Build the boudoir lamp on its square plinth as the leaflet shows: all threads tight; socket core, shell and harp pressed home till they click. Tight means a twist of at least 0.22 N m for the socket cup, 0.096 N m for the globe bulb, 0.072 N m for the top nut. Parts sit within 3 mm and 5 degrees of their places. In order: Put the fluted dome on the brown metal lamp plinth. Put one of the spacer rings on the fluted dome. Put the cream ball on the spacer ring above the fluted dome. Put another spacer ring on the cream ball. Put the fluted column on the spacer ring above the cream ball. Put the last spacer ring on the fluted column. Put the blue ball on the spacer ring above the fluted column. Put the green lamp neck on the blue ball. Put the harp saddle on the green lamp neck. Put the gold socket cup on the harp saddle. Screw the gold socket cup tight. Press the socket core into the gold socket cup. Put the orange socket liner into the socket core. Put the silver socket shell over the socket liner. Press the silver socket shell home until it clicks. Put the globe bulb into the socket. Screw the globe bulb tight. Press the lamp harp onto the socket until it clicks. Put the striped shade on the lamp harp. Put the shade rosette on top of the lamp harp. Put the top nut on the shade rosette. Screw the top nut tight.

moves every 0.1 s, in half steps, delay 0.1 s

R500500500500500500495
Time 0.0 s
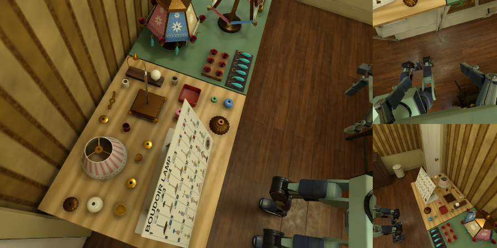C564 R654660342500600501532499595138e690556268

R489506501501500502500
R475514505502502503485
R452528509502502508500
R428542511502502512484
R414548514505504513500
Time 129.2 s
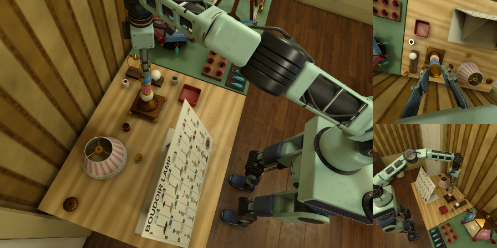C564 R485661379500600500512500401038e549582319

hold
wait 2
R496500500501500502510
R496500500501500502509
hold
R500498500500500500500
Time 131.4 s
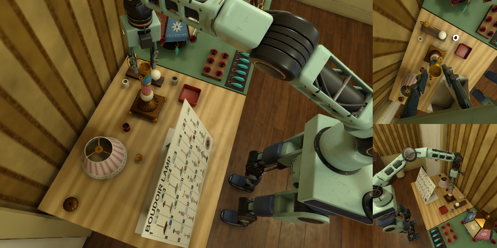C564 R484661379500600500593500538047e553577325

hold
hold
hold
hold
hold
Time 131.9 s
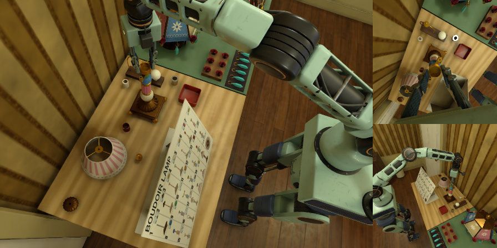C564 R485661379500600500593500538038e553577325

R497500499500506500500
R497500499500536500500
R497500499500566500500
R497500499500578500500
R497500499500574500500
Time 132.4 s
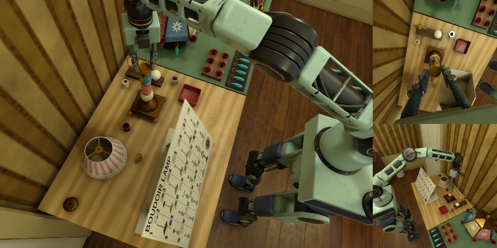C564 R485661379500600500600500505038e552578324

R497500499500546500500
hold
hold
hold
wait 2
R497500499500520500500
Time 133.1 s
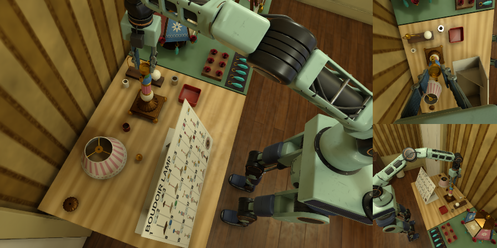C564 R485661379500600500597500478038e552578323

R497500499502552499500
R497500499502574499500e493512488
R497500499502582499500
R497500499500562500500
R497500499500528500500
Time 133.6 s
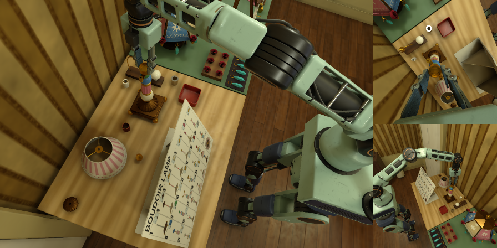C564 R485661379500600500572500431038e551580321

hold
R497500499500502500500
hold
R497500499500520500500
R497500499500552500500
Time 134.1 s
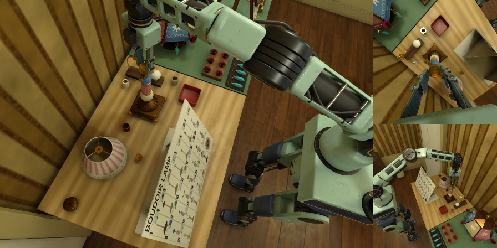C564 R485661379500600500567500426038e550580321

R497498499500574500500
R497498499500578500500
R497498499500562500500
R497498499500530500500
hold
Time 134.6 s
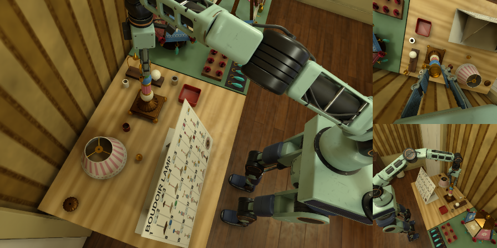C564 R485661379500600500514500401038e550581320

R497498499500502500500
hold
hold
R497498499500500500510
R497498499500500500509
hold
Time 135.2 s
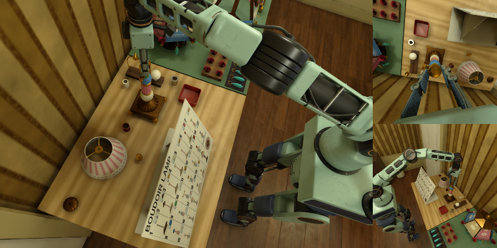C564 R484660379500600500512500401047e549581320

hold
R500500500500480500500e498504497
R500500500500440500500
R499502498500412500500
R500500500498406501500
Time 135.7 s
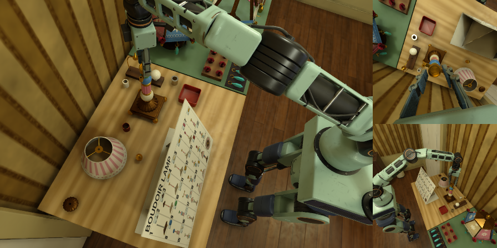C564 R484661379500600500550500413047e550581320

R500500500498406501500
R501500502500404500500
R500500500500402500500
R499500498498404501500e504494507
R500500500498404501500
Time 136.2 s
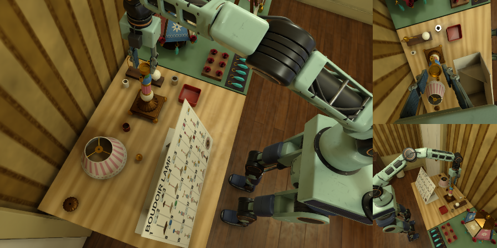C564 R484660379500600500599500487047e552578323

R501500502500404500500
R501500502500424500500
R500500500500464500500
hold
hold
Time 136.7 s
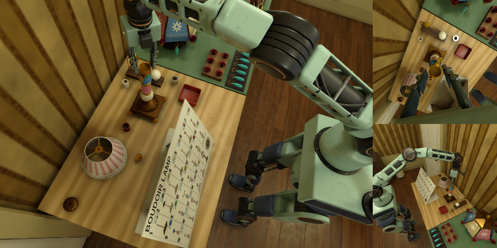C564 R484661379500600500592500538047e553577325

R500500500498502501470
hold
R500500500500500500500
hold
hold
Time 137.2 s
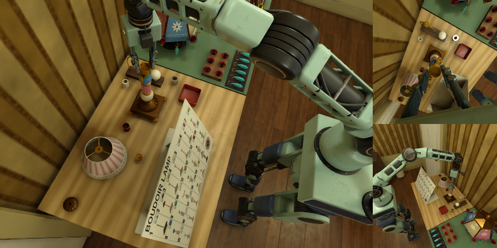C564 R485661379500600500593500538038e553577325

hold
R497500499500518500500
R497500499500550500500
R496500497500574500500
R496500497502582499500
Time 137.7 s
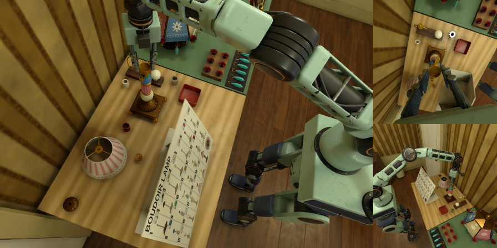C564 R485661379500600500599500514037e553577325

R496500497502564499500
R496500497500530500500
hold
hold
R496500497500534500500e493510492
